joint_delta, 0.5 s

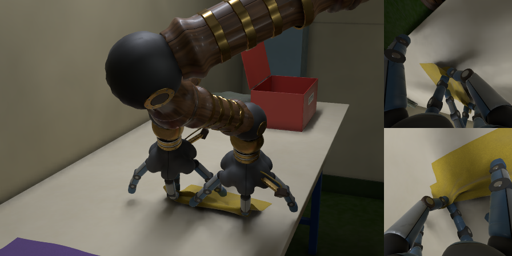R joints 9 73 -116 87 64 -89 -16, 602 -23 35, 12 -42 -90, -23 87 -44, 0, tips 0 -11 180, 127 0 172, 0 8 179, -118 0 176. L joints 41 72 -135 127 30 -47 36, 402 -3 36, 11 -42 -90, -24 87 -44, 0, tips 0 11 181, 118 0 176, 0 -7 182, -130 0 170. Torso joints 454. Base. Camera 93 1127 589, 35 -89 -29, -93 -37 -1

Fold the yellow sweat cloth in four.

R483508513494513490501532t500485499i515500489m500517500r473500482 L519525498521510509493534t500515498i527500482m500481496r484500487 B500500500
